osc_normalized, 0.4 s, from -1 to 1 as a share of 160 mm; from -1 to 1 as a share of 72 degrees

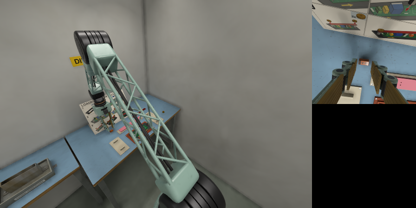R 828 -116 58, -17 0 -98, 0 -100 0, 39. Base. Camera 39 143 803, 55 -62 -56, -75 -66 0

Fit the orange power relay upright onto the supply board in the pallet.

[-0.002, 0.000, -0.029, 0.000, 0.000, 0.004, 0.55, 0.000, 0.000, 0.000]
